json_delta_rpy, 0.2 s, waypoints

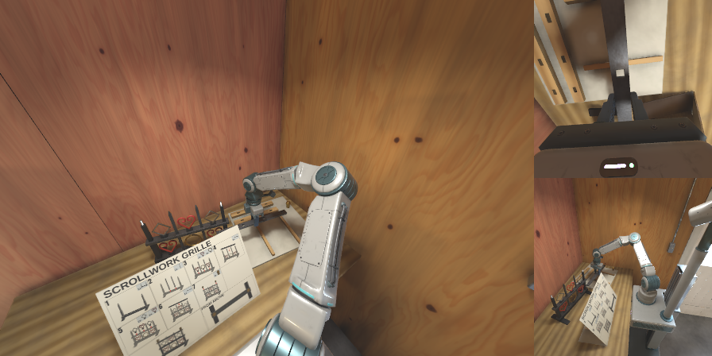R 533 -203 155, 0 1 -100, -98 18 0, 27. Base. Camera -3 98 790, 69 -48 -54, -57 -82 0

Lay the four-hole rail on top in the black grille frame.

{"arm": {"position": {"x": 3.7, "y": 47.2, "z": 36.1}, "rotation": {"roll": 0.2, "pitch": 0.2, "yaw": -0.5}, "grip": 0.00}}
